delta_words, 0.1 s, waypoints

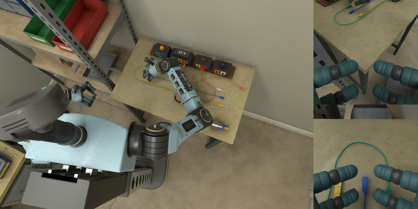R -181 945 519, -66 70 27, 37 0 93, 18, tips 19 -17 109, 19 17 109, -19 17 109, -19 -17 109. L -449 891 365, 78 57 24, 30 0 -95, 17, tips 19 17 109, 19 -17 109, -19 -17 109, -19 17 109. Base. Camera 983, -12 94 31, 99 13 0

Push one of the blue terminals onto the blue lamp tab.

R left 2 down 26 near 1 tipnear 2 cw 3 tipright 3 close 1t500500500i500500500m500500500r500500500 L right 0 tipaway 0 open 1t500500500i500500500m500500500r500500500 B500500500
